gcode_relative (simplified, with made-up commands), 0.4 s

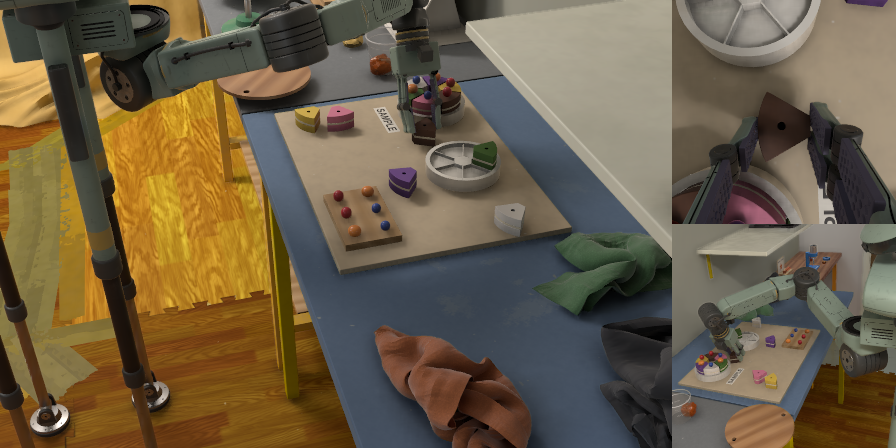R 736 -103 49, -1 -47 -88, -100 1 0, 42. Base. Camera 229 -1541 911, 18 79 -59, 97 -24 -3

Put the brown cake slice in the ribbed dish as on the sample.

G91 G1 X0.0 Y0.0 Z9.9 A0.0 B0.0 C0.0 S33.6
